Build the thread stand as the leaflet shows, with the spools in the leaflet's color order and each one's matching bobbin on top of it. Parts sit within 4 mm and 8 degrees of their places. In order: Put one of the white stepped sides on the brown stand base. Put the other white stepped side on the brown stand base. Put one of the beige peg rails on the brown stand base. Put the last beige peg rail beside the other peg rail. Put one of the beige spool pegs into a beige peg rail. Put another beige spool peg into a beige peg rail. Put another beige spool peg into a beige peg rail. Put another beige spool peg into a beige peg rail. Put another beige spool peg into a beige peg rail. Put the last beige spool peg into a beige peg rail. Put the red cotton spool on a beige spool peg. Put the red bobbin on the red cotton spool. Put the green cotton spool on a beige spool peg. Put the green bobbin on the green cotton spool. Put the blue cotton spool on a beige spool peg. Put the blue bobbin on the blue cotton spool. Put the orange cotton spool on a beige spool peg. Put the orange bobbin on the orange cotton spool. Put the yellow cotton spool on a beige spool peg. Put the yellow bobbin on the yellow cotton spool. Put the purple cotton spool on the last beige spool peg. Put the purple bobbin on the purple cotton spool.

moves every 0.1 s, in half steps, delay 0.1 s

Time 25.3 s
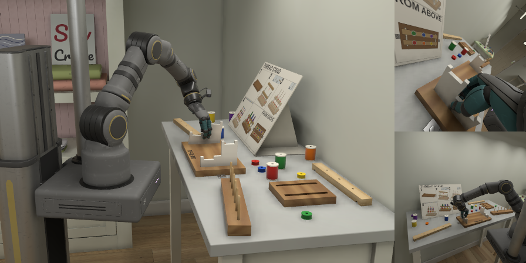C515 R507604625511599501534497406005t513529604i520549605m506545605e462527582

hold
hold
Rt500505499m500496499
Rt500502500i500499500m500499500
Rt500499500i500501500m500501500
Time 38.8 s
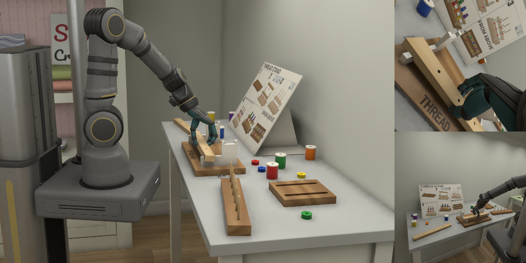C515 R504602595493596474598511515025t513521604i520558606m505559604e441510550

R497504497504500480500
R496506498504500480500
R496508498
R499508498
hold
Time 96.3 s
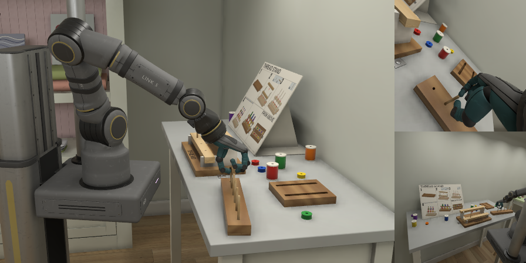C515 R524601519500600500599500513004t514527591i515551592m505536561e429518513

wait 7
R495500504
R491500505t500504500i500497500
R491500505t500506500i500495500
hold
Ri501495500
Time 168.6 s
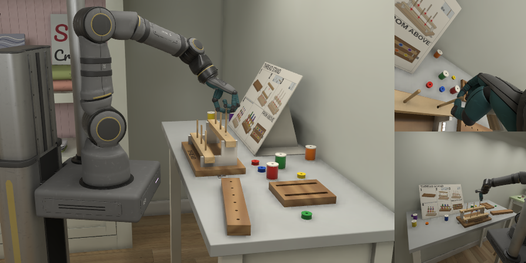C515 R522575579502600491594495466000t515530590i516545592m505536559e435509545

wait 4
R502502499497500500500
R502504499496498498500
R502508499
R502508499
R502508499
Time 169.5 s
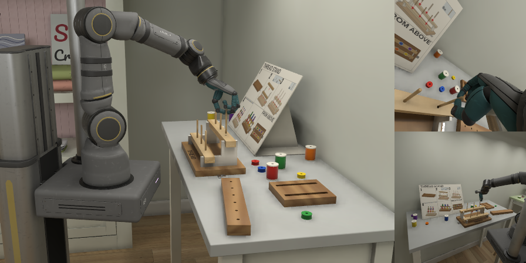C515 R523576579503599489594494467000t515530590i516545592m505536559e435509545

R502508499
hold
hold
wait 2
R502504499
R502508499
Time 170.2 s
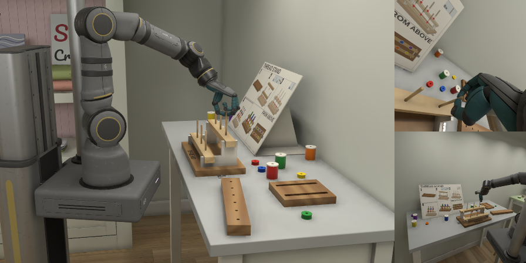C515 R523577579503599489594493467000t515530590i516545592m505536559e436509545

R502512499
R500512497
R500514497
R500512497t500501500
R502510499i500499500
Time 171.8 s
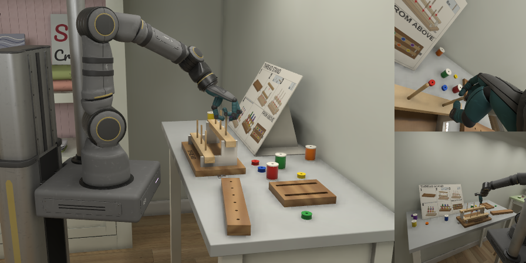C515 R523581579503599489594493467006t515526591i515553592m505536562e437509546

R502462499
R502450499
R500454497
R500468497
hold
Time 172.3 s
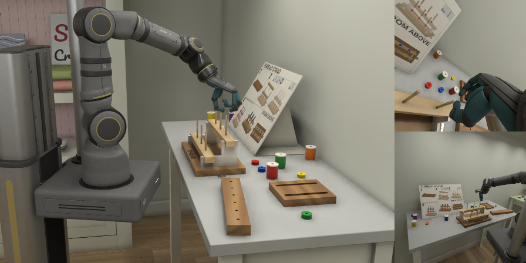C515 R523574579503599489594493467006t515526591i515553592m505536562e435509545

R502496499
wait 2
Rt500499501i500501502m500500501
Rt500494507i499509508m499501510
Rt500481513i501521513m498511528
Rt500472512i504530510m498537540
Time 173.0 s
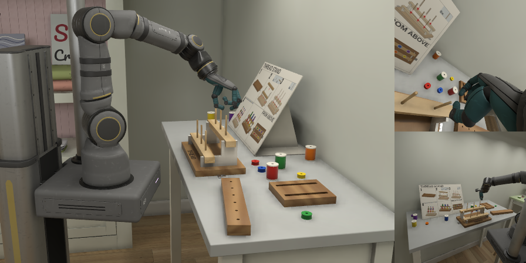C515 R523572579503599489594493467009t515524593i514556595m505536565e434509544

Rt500472506i504526504m500549532
Rt498481500i505514499m502538514
Rt498490499i503506499m502523502
hold
Rm500506500
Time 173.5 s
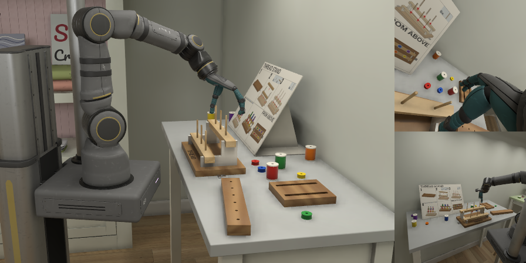C515 R523572579503599489594493467081t513491604i519588604m505584605e434509544

R503498497t500502501i500494501m500498500
R509486492t500508501i500489501m500491499
R521476482503502500500t500513501i500486501m500489500
R548490458506502500500i500488500m500488500
R578516435508504501500t500509500i500495500m500489500
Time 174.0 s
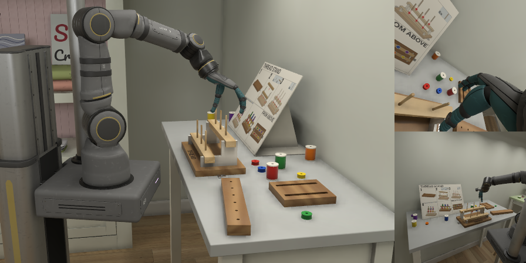C515 R524571578503599489594494467072t512495604i520579605m505581605e434509544

R599548419510504502500t500505499i500496500m500495500
R607568413510504502500t500503498i500497500m500495500
R602586414510504502500t500497500m500498500
R596596419510504502500t500499500i500497500m500496500
R580598433508502501500t500504500i500499500m500499500
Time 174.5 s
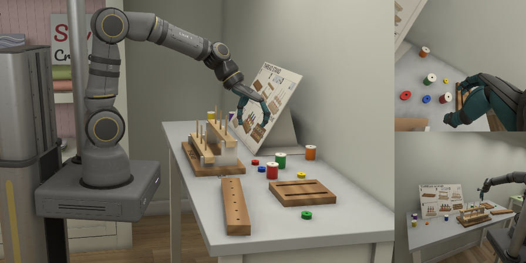C515 R542580563500600495593498464053t513505605i520571605m505571605e446510547

R562594449507502499500t500504500
R538578467i500499500m500499500
R520560483t500502500i501500500m500501500
R508536493i500499500m500499500
Rt500500499i500501500m500501500
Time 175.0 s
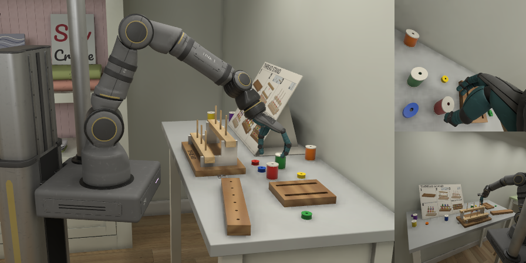C515 R554598554500600500593500462049t513508605i520569605m505569605e461514549

Rt500501500
hold
hold
R500512497t500505500i500495500m500496500
R500526497t500504500i500498500m500498500
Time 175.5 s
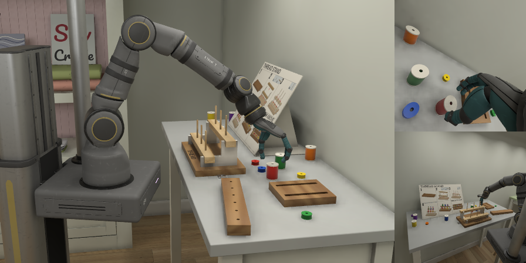C515 R555600553500600500593500462048t513509605i520570605m505570605e462514549

R500540497t500501500
R499544498t500501500i500499500m500499500
R500538500t500505499i500496499m500497499
R500530500t500501500i500499500m500499500
Rt500505500i500497500m500497500
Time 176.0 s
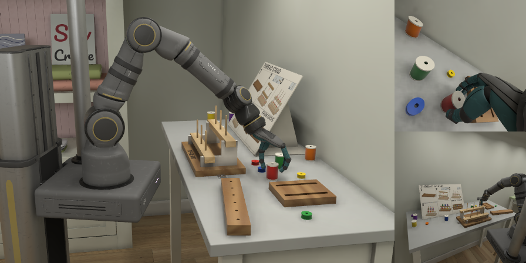C515 R555608554500600500593500462039t513514604i520565605m505566605e466516551

R500508497t500499500i500500501m500499500
hold
Rt500502500i500497500m500498500
Rt500504500i500493499m500496500
Rm500496500
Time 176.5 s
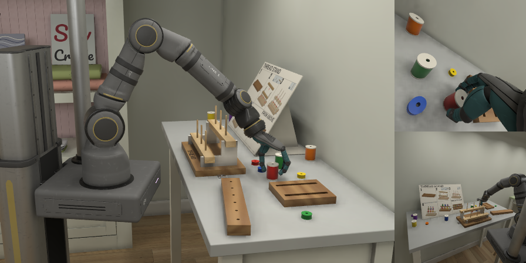C515 R555610553500600500593500462037t513515604i520564606m505564605e467516551

Rt500504500i500495500m500496500
Rt500499500i500501500m500496500
Rm500496500
Rt500502500i500498500m501500500
Rt500508499i499496500m500500499
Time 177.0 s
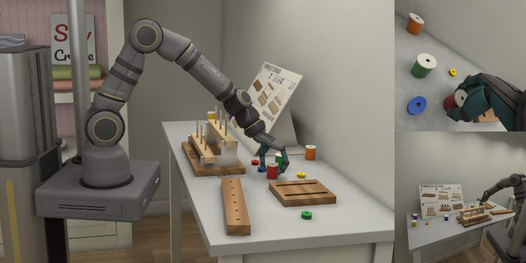C515 R555609553500600500593500462031t513516605i520560605m505558605e467516551

Rt500507499m500501500
Rm500499499
Ri500497499
Ri500496499m500497499
Rm500497500
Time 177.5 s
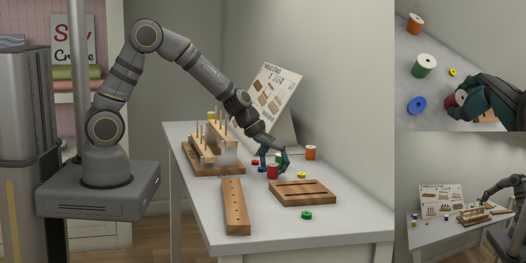C515 R555609553500600500593500462029t512518604i520559605m505560605e467516551

Rt501505499
hold
R500488500t501506499
R500470500
R497438503
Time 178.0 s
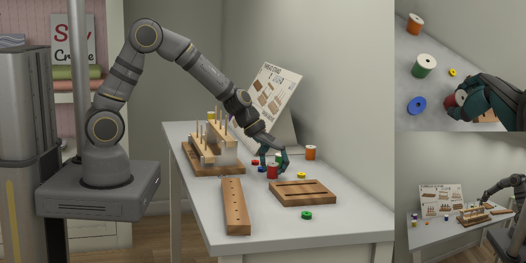C515 R555609554500600500593500462028t513518604i520559605m505559605e466516551

R491408505
R483382517500502500500
R471368531500504500500t501507499
R455370549501506502500i499496499m500497499
R442378564501506502500
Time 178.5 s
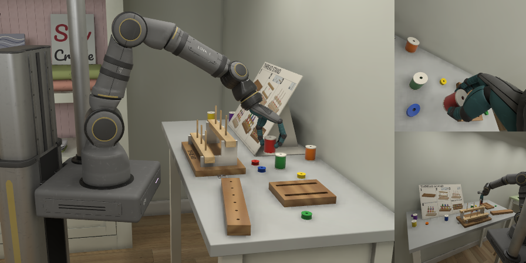C515 R551588557501600500592499461028t513518604i520559605m505559605e457512548

R428394576501508502500
R419408589500510500500
R410424597498510501500
R406440603498512501500
R402454606500512503500
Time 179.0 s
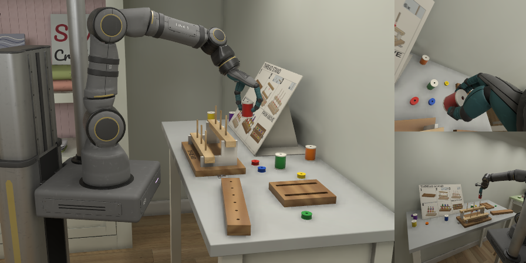C515 R535567574501600500590499456028t513518604i520559605m505559605e443510547

R400464608501512502500
R397476610501512502500
R397488610500512500500
R402510609498512501500
R408538601498512501500
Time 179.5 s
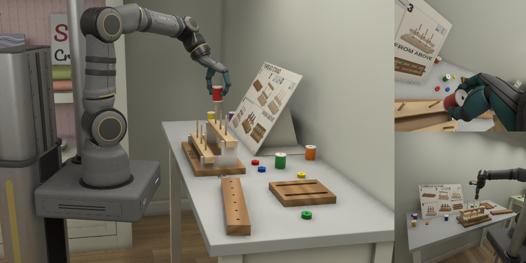C515 R514561597501600500585499448028t513518604i520559605m505559605e439509548

R425562584501510502500
R446580557501508502500
R469578532
R486564512
R495540504
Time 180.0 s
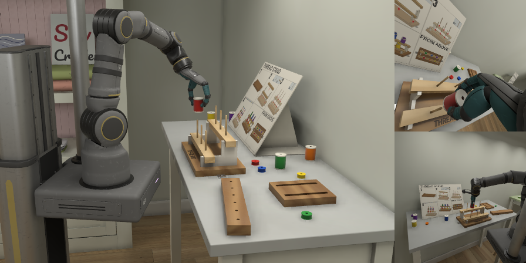C515 R501573611500600500582500443028t513518604i520559605m505559605e445511554

R499520498
R502508499
hold
hold
hold
hold
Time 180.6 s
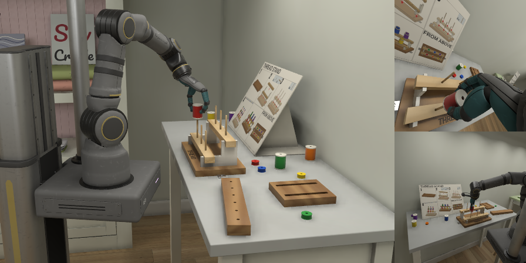C515 R501579612500600500582500443028t513518604i520559605m505559605e446511556

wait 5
R502498496
hold
hold
hold
R500500497497500500500
R499502496
R500506497
R500508497498500501500
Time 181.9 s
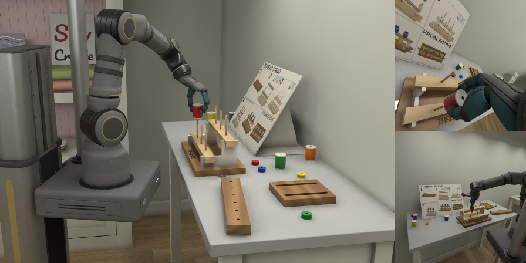C515 R500579612500600499582499443028t513518604i520559605m505559605e447511556

R502508499
R503508497
R503508497
R502510496
R500512497
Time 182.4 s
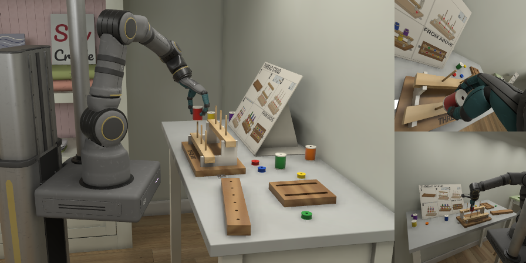C515 R501581612500600498582499443028t513518604i520559605m505559605e447511556

R500516497
R502524499
R502534499
R500542500
R500546500
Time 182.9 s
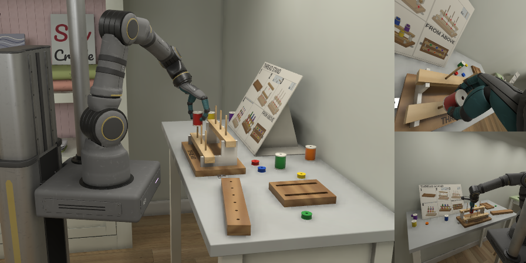C515 R501586612500600498582499443028t513518604i520559605m505559605e448512557

R500544500
R502540499
R500532497
R500524497t500505499i500497499
Rt500502500i500499500m500499500
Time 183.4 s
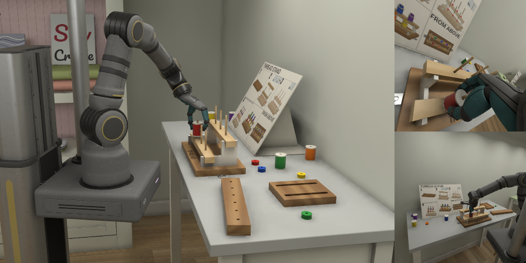C515 R501594612500600498582499443028t513518604i520559605m505559605e451513560

Rt500499500i500501500m500501500
Rt500499500i500502500m500502500
Rt500498500i500502500m500502500
Rt500498500i500503500m500503500
Rt500495500i500505500m500505500
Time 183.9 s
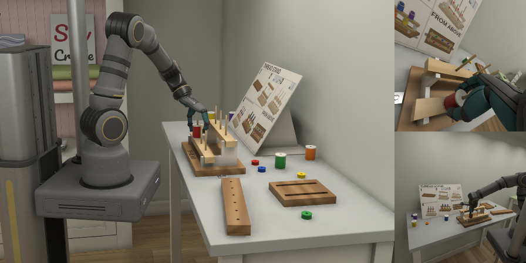C515 R500596612500600498582499443032t513516605i520561605m505561605e452513560

Rt500496500
Rt500498500i500503500
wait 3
R502482499
R502464499
R500446497
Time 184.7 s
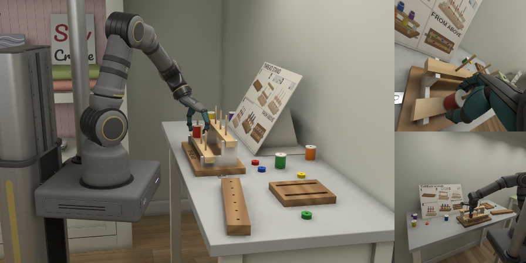C515 R500595612500600498582499443041t513513605i520566605m505566605e452513560

R502436496t500501500i500499500m500499500
R503424495
R510412494500502500500
R534404478500506500500
R565404459500512500500
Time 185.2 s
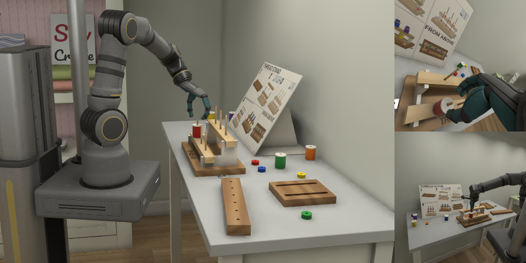C515 R501581612500600498582499443039t513513605i520565605m505565605e448511556

R599436438500518500500
R620474425502522499500
R631518418502524499500
R631544418502524499500
R622570424502524499500
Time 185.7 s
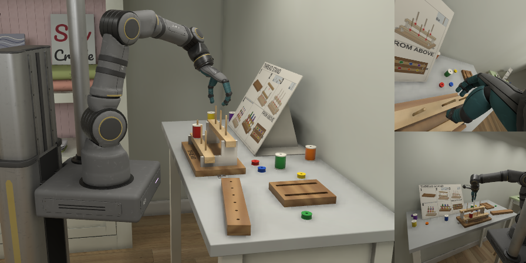C515 R520570600499600499574500433039t513514605i520565605m505565605e451512555

R611592430502522499500
R592614441502518499500
R574628454500512497500
R549628468500508497500
R528616481
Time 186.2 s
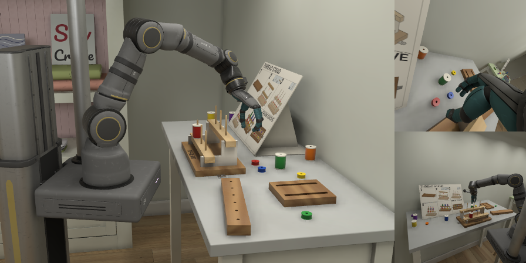C515 R541587587499600500564501423039t513514605i520565605m505565605e466517559

R513590491502502499500
R505564496
R500538497
hold
hold
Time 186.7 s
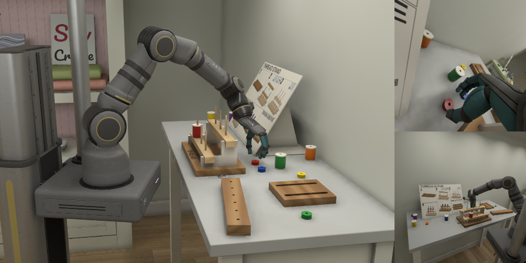C515 R546608584500600500562500421039t513514605i520565605m505565605e473523562

hold
hold
R500510500t500501500i500498500m500498500
R500522500t500505500
R500530500t500502500m500498500
R499526498t500502500i500499500
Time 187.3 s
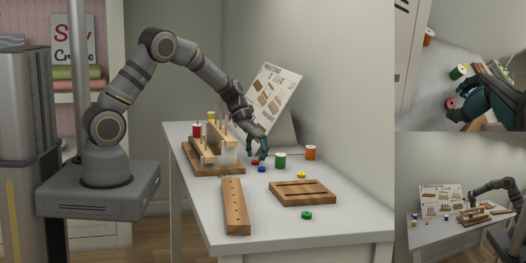C515 R546609584500600500562500421037t513514605i520564605m505564605e474523562

R500518497t500505499i500497499m500497499
R500508497t500501500i500499500m500499500
Rt500505499i500498500m500498500
Rt500501500
Rt500504500i500496500m500495500
Ri500496500
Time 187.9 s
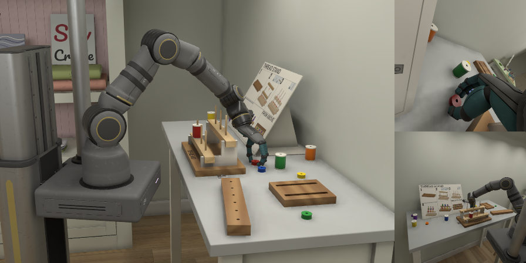C515 R546614584500600500562500421028t513520604i520561605m505561605e475524563

Rt500503500i500496500m500495500
Rt500503500i500496500m500495500
Rt500503500i500496500m500495500
Rt500499500i500496500m500501500
Ri500495500
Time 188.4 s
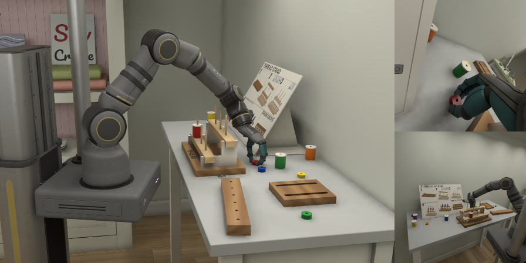C515 R546614584500600500562500421020t513522605i520555605m505555606e475524563

Rt500504499i500499500m500497499
Rt500507499
hold
hold
R499480498t500504499i499499499
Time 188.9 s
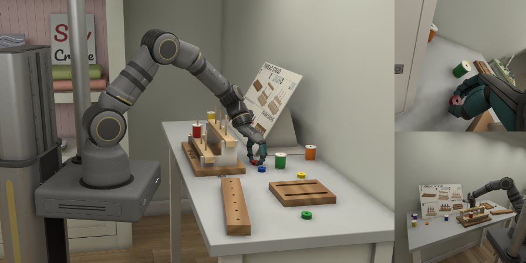C515 R546614584500600500562500421019t513523604i520554606m505555605e475524563

R499458498
R497420503500498500500
R495392507500496500500
R490368519500488500500
R481360533500480500500
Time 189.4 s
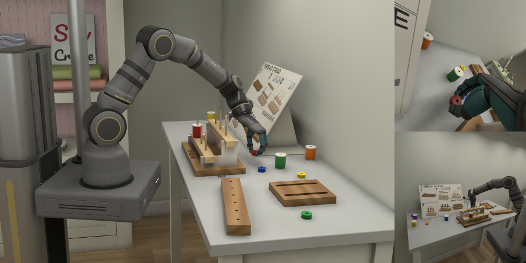C515 R546603585500600500563500422019t513523604i520554605m505555606e471521561

R466368556500468500500t500505499m500496499
R451384575500456500500t500506499i500498500
R429414589500444500500
R407438588500438500500
R384456574500438500500
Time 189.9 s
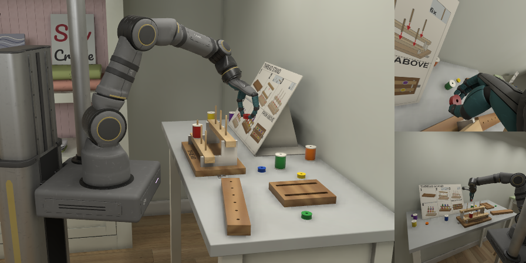C515 R538577597501600500580500440019t513523604i520554605m506555606e459514557

R370466557500440500500
R361478541500444503500
R362496533500448503500
R388526523500460503500
R421550516501472502500
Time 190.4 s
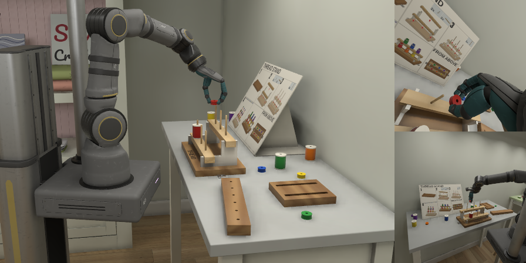C515 R514571609501600500597499475019t513523604i520554605m506555606e440510549

R458556507
R481548503500492503500
R494530500
hold
hold
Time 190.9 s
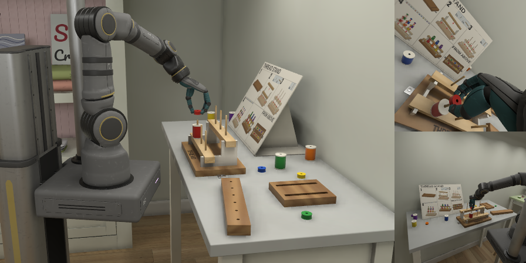C515 R501580612500600500600500492019t513523604i520554605m506555606e436509547

hold
hold
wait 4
R500504497497500497500
R500508497495500494500
R500514497493500495500
